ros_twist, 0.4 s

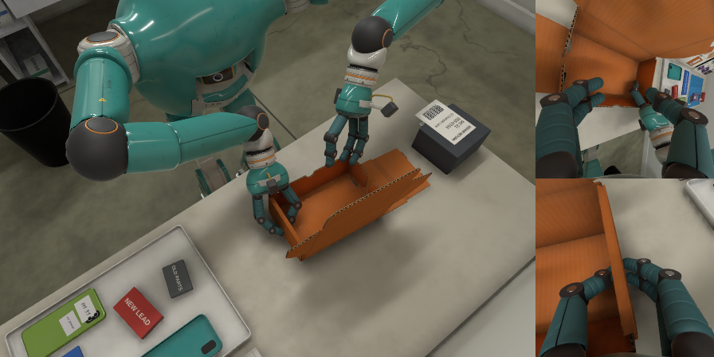R 539 -97 26, 68 -17 -72, -24 -97 0, 4, tips 0 -15 144, 12 4 144, -12 7 145. L 523 60 142, 42 -54 -73, 8 -78 62, 56, tips 0 37 145, 12 -36 146, -12 -35 146. Base. Camera 820 -270 794, -45 24 -86, 55 84 -5

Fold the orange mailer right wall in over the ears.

right_twist: {linear: {x: 0.000, y: 0.000, z: 0.000}, angular: {x: 0.00, y: 0.00, z: 0.00}}
right_gripper: {position: 0.000}
right_thumb: {thumb_x: 0.000, thumb_y: 0.000, thumb_z: 0.000}
right_index: {index_x: 0.000, index_y: 0.000, index_z: 0.000}
right_middle: {middle_x: 0.000, middle_y: 0.002, middle_z: 0.002}
left_twist: {linear: {x: 0.081, y: -0.157, z: -0.043}, angular: {x: 0.03, y: 0.05, z: -0.11}}
left_gripper: {position: 0.056}
left_thumb: {thumb_x: 0.000, thumb_y: 0.000, thumb_z: 0.000}
left_index: {index_x: 0.000, index_y: 0.000, index_z: 0.000}
left_middle: {middle_x: 0.000, middle_y: 0.000, middle_z: 0.000}
cmd_vel: {linear: {x: 0.000, y: 0.000}, angular: {z: 0.000}}
